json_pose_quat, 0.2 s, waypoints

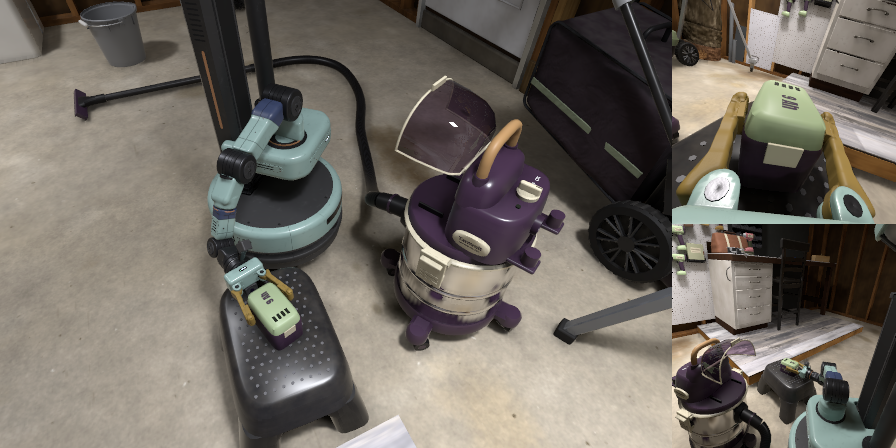R 214 -448 292, 85 -52 5, -52 -85 0, 82. Camera 508 -831 1038, -23 64 -73, 94 34 -1
{"arm": {"position": [0.214, -0.448, 0.292], "rotation": [0.194, 0.664, -0.187, 0.697], "gripper": 0.082}}

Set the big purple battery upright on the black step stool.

{"arm": {"position": [0.214, -0.448, 0.289], "rotation": [0.191, 0.671, -0.193, 0.690], "gripper": 0.100}}
